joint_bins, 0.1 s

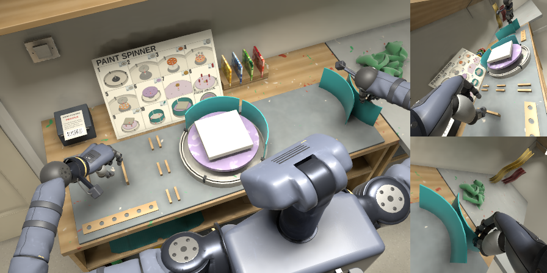R joints 107 76 -119 102 54 -79 96, 509 -518 113, 0 0 -100, 46 -89 0, 0, tips 17 43 122, 22 57 124, 4 55 121, -10 40 66, -21 39 60. L joints 75 93 -76 112 123 -47 -44, 458 346 190, 16 -19 -97, -62 74 -25, 10, tips 15 -30 124, 15 -66 126, 6 -44 74, -10 -40 66, -21 -39 60. Torso joints 675. Base. Camera -208 246 1199, 56 -15 -82, -30 -95 -3

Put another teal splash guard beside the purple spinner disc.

128 128 128 128 128 128 128 0 128 128 128 128 128 128 128 128 128 128 128 128 128 128 128 128 128 128 128 128 128 128 29 128 128 128 128 128 128 128 128 128 128 128 128 128 128 128 128 128 128 128
